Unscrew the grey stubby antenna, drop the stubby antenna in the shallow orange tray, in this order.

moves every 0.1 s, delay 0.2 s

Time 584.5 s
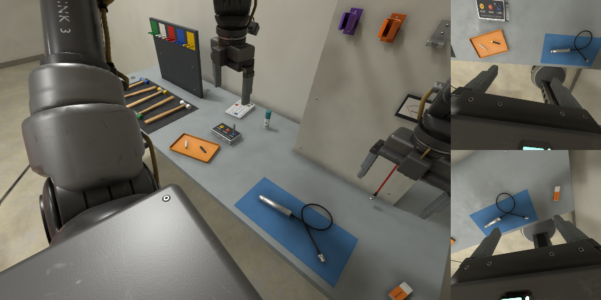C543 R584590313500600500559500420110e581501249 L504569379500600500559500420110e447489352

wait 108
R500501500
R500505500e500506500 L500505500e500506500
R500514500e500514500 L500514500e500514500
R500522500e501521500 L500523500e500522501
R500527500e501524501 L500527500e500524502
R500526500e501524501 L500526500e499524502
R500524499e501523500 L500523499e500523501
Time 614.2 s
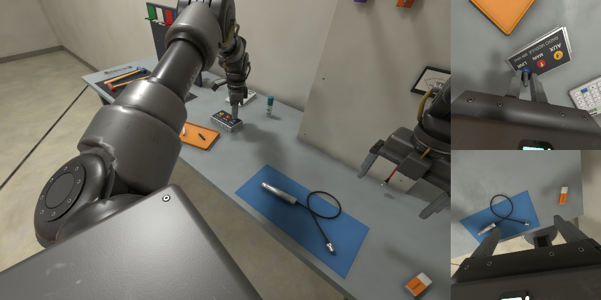C543 R584590313500600500559500420110e581501249 L510623433500600500504500600019e491524371

L500500499500545500500e498500501
L500500499500522500500
hold
L500499500500501500481
hold
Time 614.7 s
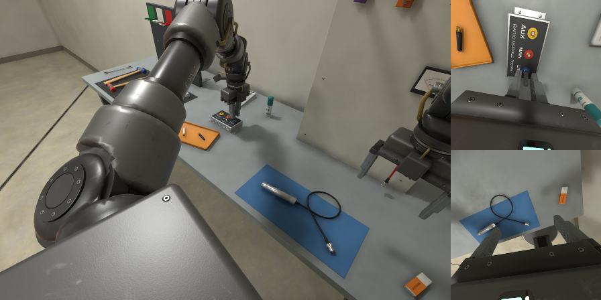C543 R584590313500600500559500420110e581501249 L510623433500600500575500566019e490524371

hold
hold
hold
L500500500500485500500
L500500500500463500500
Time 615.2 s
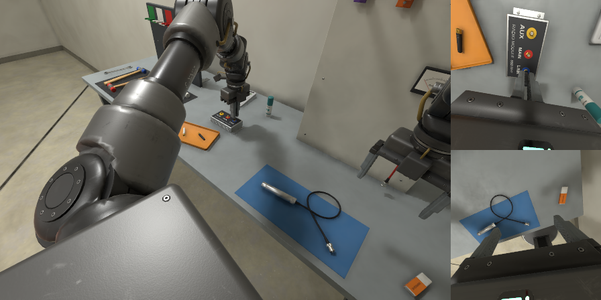C543 R584590313500600500559500420110e581501249 L510623433500600500576500565007e490524371

L500500500500446500500
L500500500500441500500
L500500500500441500500
L500500500500440500500
L500500500500441500500
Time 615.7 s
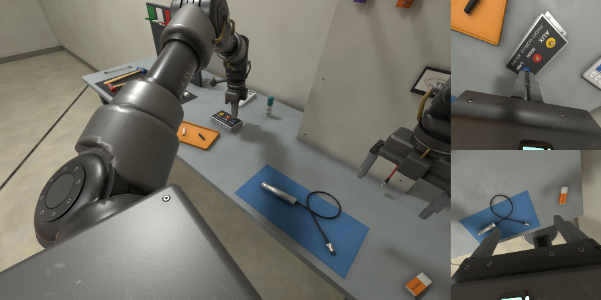C543 R584590313500600500559500420110e581501249 L510623433500600500522500597007e488525372

L500500500500442500500
L500500500500441500500
L500500500500441500500
L500500499500441500500
L500500499500441500500
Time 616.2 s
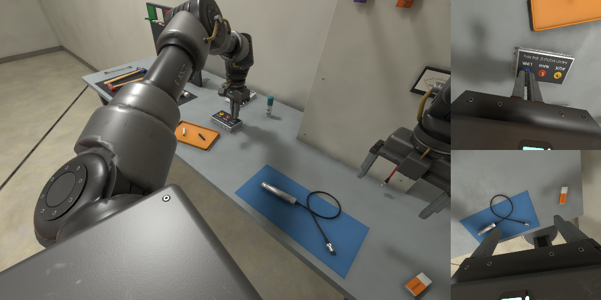C543 R584590313500600500559500420110e581501249 L510623433500600500426500568007e485529374

L500500499500441500500e498504501
L500500499500441500500e500501500
L500500499500441500500e501500500
L500500499500441500500e501499500
L500500500500441500500
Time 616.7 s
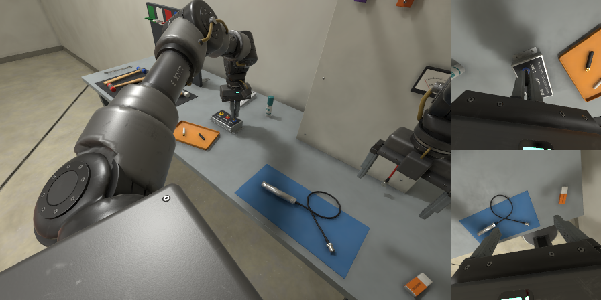C543 R584590313500600500559500420110e581501249 L510622433500600500405500470007e483531375

L500501500500440500500e501501500
L500501500500441500500e501498499
L500501500500441500500
L500501500500440500500e500500500
L500501500500440500500
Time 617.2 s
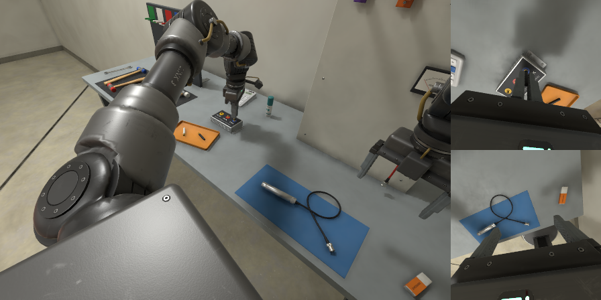C543 R584590314500600500559500420110e581501249 L510622433500600500477500403007e483531375

L500501500500441500500e500500500
L500501500500440500500e500500500
L500501500500441500500e500497499
L500501500500440500500
L500501500500455500500e500500500
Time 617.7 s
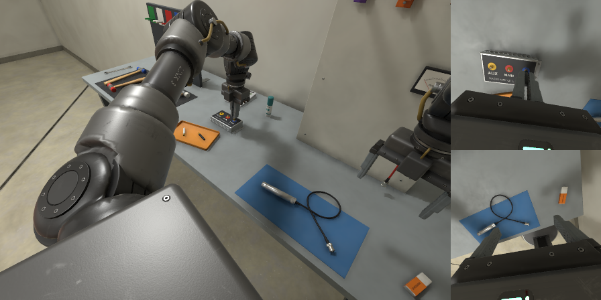C543 R584590314500600500559500420110e581501249 L510622433500600500573500432007e483532375

L500501500500478500500
hold
hold
L500501500500500500512
hold
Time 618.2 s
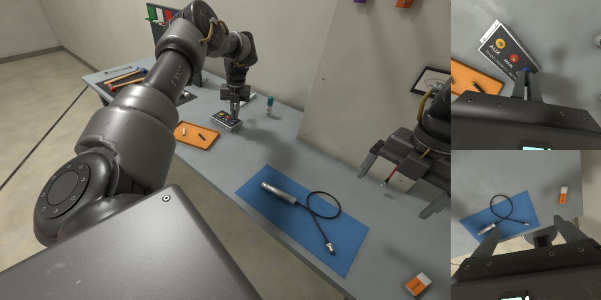C543 R584590314500600500559500420110e581501249 L510623433500600500599500487007e483531375

hold
hold
hold
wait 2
L500499500
hold
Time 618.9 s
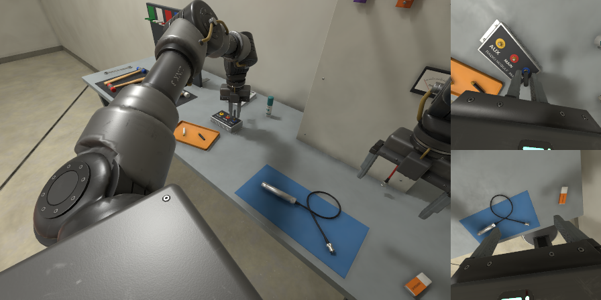C543 R584590314500600500559500420110e581501249 L510623433500600500599500487019e483532375

hold
L500500499
L500500500500515500500
L500500500500537500500
L500499500500553500500
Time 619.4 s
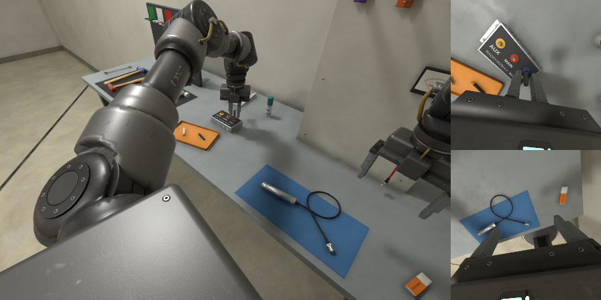C543 R584590314500600500559500420110e581501249 L510623432500600500599500485019e483531375

L500499499500559500500
L500499500500560500500
L500500500500559500500
L500500500500560500500
L500500499500559500500
